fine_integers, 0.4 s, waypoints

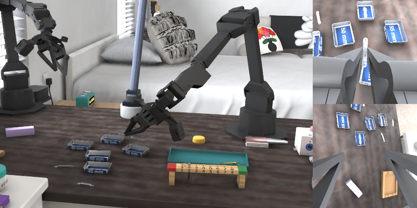R 313 -146 945, 34 46 -82, 92 0 39, 66. L 385 111 788, -4 -70 -71, -100 7 -1, 7. Camera 1508 486 1203, -93 -24 -26, -26 97 2
31270,-14633,94513,-19710,-21786,-9284,6600,38532,11112,78825,16959,-18160,7062,697

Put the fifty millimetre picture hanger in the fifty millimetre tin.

31271,-14639,94516,-19712,-21812,-9282,6600,42346,6022,78213,19573,-16088,7510,240
